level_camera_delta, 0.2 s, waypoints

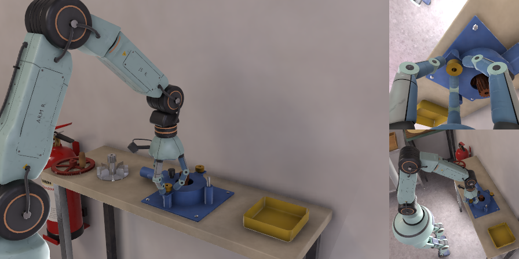R -75 534 1084, 0 100 0, 43 0 90, 34, tips 0 -25 147, 22 12 146, -21 12 147. Base. Camera 606, 0 32 95, 100 0 0

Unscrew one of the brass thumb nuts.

R500500500500556500501t500500499i500500500m500499500 B500500500
